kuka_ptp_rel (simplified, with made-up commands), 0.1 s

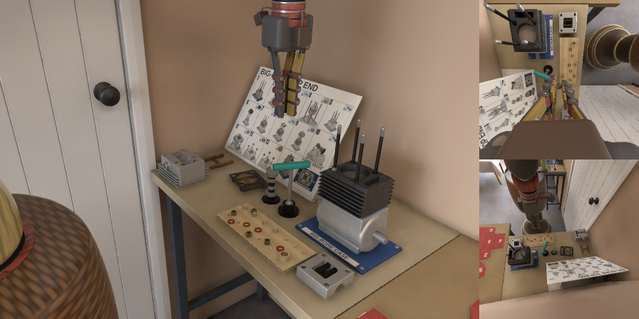R joints 10 15 25 86 0 53 94, 621 -103 303, 1 0 -100, -97 25 -1, 10. Torso joints 265. Base. Camera -58 -507 562, 71 55 -44, 61 -79 0

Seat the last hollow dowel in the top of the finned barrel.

PTP_REL {A1 2.04, A2 2.24, A3 -1.01, A4 -2.80, A5 -0.01, A6 1.42, A7 -2.06}
GRIP(0.1)
